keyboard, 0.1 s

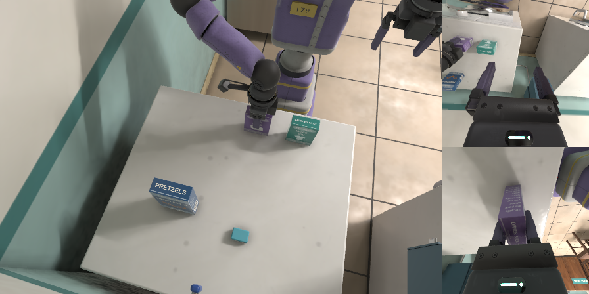R 78 665 399, 0 100 0, 27 0 96, 30. L 330 432 418, 0 100 0, 96 0 -26, 68. Camera 724, -3 90 43, 100 3 0

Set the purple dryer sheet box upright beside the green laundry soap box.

R> z16
